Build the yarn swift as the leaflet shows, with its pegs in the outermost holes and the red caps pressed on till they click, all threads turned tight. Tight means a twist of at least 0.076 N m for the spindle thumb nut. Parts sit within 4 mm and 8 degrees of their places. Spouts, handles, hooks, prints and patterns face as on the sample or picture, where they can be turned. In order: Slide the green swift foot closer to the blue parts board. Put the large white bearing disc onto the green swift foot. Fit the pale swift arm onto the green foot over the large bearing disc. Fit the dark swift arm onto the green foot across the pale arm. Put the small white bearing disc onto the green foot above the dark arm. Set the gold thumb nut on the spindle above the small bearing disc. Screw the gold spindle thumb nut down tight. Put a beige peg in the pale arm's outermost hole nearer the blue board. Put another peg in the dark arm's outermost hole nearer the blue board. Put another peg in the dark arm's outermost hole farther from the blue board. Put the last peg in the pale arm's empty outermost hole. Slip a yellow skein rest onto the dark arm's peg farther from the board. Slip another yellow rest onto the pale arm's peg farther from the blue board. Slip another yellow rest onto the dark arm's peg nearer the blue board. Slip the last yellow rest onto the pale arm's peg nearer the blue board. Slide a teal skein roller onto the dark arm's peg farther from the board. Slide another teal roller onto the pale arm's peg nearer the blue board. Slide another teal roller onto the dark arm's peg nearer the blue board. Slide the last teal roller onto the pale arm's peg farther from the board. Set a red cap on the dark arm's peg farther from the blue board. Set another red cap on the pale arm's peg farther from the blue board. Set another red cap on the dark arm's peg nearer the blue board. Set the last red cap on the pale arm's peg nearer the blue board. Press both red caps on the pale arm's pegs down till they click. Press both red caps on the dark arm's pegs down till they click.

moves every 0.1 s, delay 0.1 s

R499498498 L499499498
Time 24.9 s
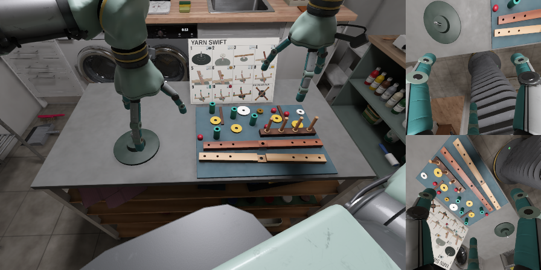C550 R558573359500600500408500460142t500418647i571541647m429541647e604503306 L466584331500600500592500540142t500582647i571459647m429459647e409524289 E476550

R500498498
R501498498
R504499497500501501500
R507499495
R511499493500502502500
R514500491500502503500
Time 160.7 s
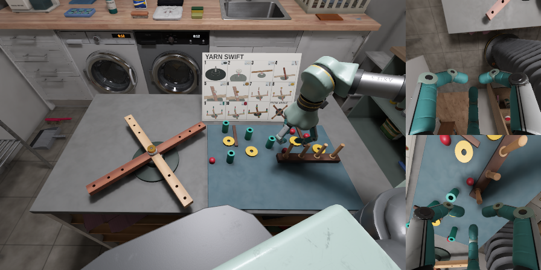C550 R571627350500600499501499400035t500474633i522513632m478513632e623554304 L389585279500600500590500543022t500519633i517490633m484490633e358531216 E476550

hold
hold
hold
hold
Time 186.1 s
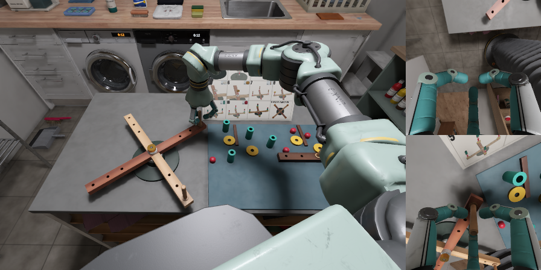C550 R495631380501600499557499418023t500480633i517510632m483510632e554558345 L390584278500600500590500543022t500519633i517490633m484490633e358531215 E476550

R501453499
R501465499
R501479499
hold
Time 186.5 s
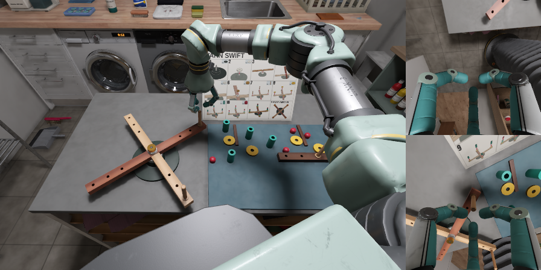C550 R495618381500600499557500418023t500480633i517510632m483510632e556550345 L390584278500600500590500543022t500519633i517490633m484490633e358531215 E476550

hold
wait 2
B500501501
B504509510
B511522525
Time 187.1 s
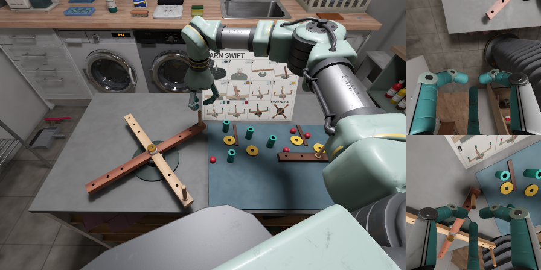C550 R495616381500600499557499418023t500480633i517510632m483510632e556548345 L390584278500600500590500543022t500519633i517490633m484490633e358531215 E476550

B518536540
B520541546
B518538542
B512526529
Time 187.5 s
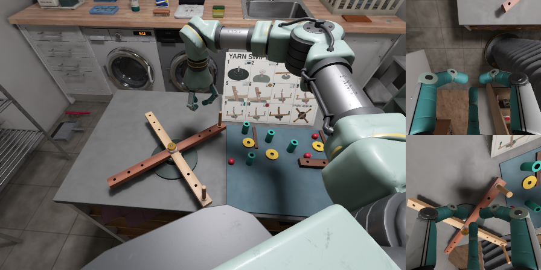C550 R493616381499600499557499418023t500480633i517510632m483510632e552548345 L388584278500600500591500543022t500519633i517490633m484490633e356531215 E476550

L510494497500500501500 B507514515
L517492497 B509513516
B516523529
L501499502 B523535543
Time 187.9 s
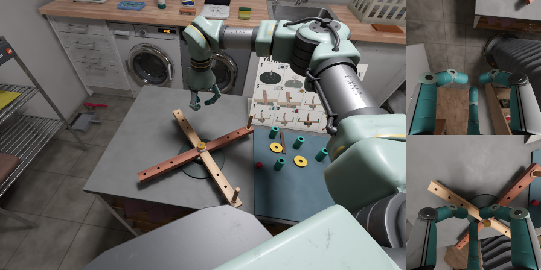C550 R498616381500600500557499418023t500480633i517510632m483510632e560548345 L392584278500600500590500543022t500519633i517490633m484490633e361530217 E476550

B525538546
B522533538
B513519522
hold
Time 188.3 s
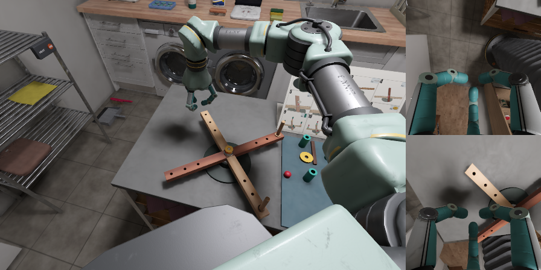C550 R495617380502600499557498418023t500480633i517510632m483510632e558548344 L389586278502600499590499543022t500519633i517490633m484490633e362531213 E476550

hold
hold
hold
hold
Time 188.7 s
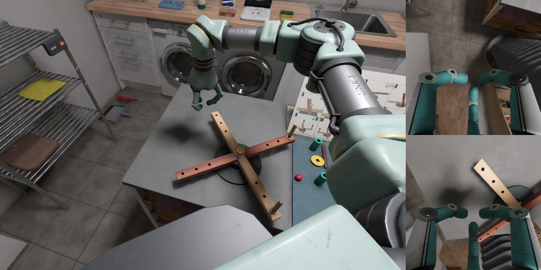C550 R498616380499600500557500418023t500480633i517510632m483510632e559548345 L392582278499600500591501542022t500519633i517490633m484491633e358530217 E476550

hold
hold
hold
hold
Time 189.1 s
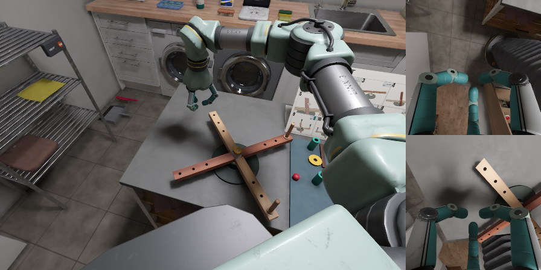C550 R495617381501600499557499418023t500480633i517510632m483510632e556548345 L389585279501600499590499543022t500519633i517490633m484491633e360531215 E476550

hold
hold
hold
hold
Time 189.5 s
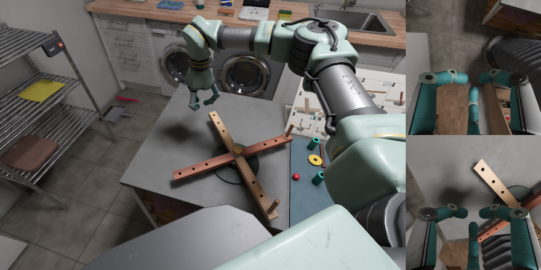C550 R495616381500600499557500418023t500480633i517510632m483510632e555548345 L390583278500600500590500543022t500519633i517490633m484491633e358531216 E476550

R498499499 E499500
E486499
E458497
E424494
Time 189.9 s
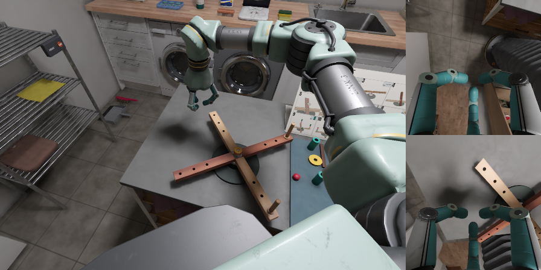C550 R494616380500600499557499418023t500480633i517510632m483510632e556548345 L389584278500600500590500543022t500519633i517490633m484491633e359531214 E476550

E394492
E381491
E389491
E417493
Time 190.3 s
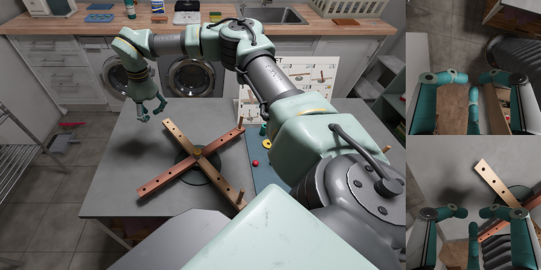C548 R434617366500600499585499448023t500480633i517510632m483510632e504549358 L379585230500600500565500576022t500519633i517490633m484491633e376531159 E452548

hold
hold
hold
hold
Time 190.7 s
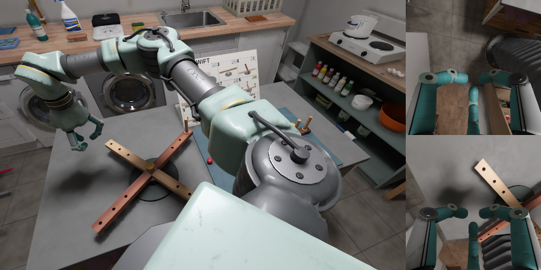C547 R406617349501600499595499468023t500480633i517510632m483510632e476549356 L382585204500600500547500588022t500519633i517490633m484491633e394532134 E440547

hold
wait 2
R503493500t500502499i498499499m502499499
R508488501t500504498i496497498m505498498
R522485505t500501499i499499499m501499499
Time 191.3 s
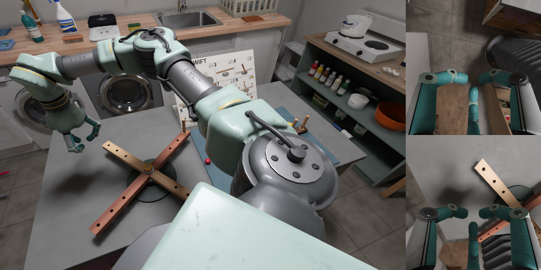C547 R405617348501600499595499468021t500481632i516510632m484509632e475549356 L382585203500600500547500588022t500519633i517490633m484491633e395532134 E439547

R539487509500499500500t500499501i500500501m499500501
R557492514
R568497517500498500500i501501501m499501501
R574501518
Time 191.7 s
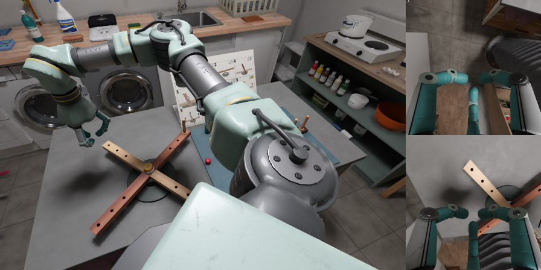C547 R416613351500600500595500469020t500482633i516509632m484509632e483547360 L382585203500600500547500588022t500519633i517490633m484491633e395532134 E439547

R576503518500498500500
R576504518
R576504517500498500500
R576504517
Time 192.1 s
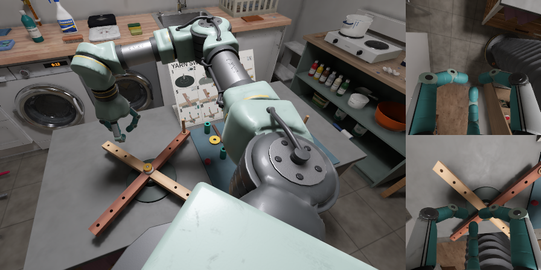C547 R438615356500600500596500471021t500481633i516509632m484509632e504547367 L382585203500600500547500588022t500519633i517490633m484491633e394532133 E439547

R577504517500498500500
R577504517
R577504518500498499500
R576504518
